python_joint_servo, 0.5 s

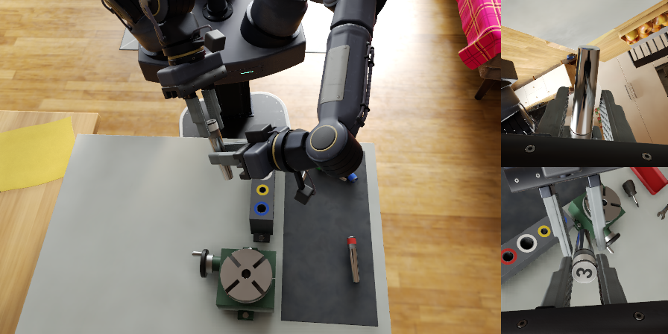R joints -36 19 -5 100 -41 37 4, 526 -31 259, 62 17 -77, 62 -70 35, 24. L joints -1 59 20 44 22 94 52, 563 -16 223, -39 -77 -50, 68 -61 41, 32. Torso joints 505. Camera 957 19 874, -48 2 -88, 12 99 -5
right.servo_j([-0.628, 0.335, -0.086, 1.745, -0.709, 0.646, 0.071])
right.gripper.move(0.024)
left.servo_j([-0.025, 1.038, 0.343, 0.771, 0.388, 1.644, 0.910])
left.gripper.move(0.032)
torso.move(0.505)

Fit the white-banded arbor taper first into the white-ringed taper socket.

right.servo_j([-0.631, 0.334, -0.088, 1.747, -0.715, 0.642, 0.078])
right.gripper.move(0.000)
left.servo_j([-0.016, 1.048, 0.340, 0.700, 0.381, 1.705, 0.917])
left.gripper.move(0.042)
